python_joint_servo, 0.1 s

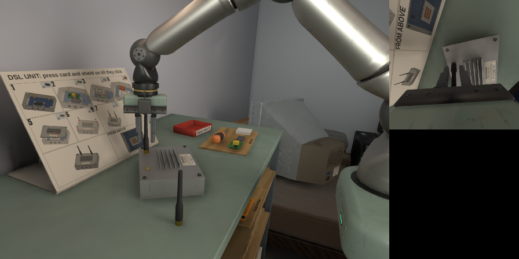R joints -3 41 6 83 -5 56 71, 633 75 94, 0 0 -100, -87 -50 0, 25. Torso joints 477. Base. Camera 228 651 322, 39 -88 -28, -91 -42 4
arm.servo_j([-0.055, 0.724, 0.111, 1.444, -0.091, 0.982, 1.237])
arm.gripper.move(0.025)
torso.move(0.477)
base.move(0.000, 0.000, 0.000)

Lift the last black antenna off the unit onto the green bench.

arm.servo_j([-0.137, 0.722, -0.017, 1.442, 0.013, 0.982, 1.677])
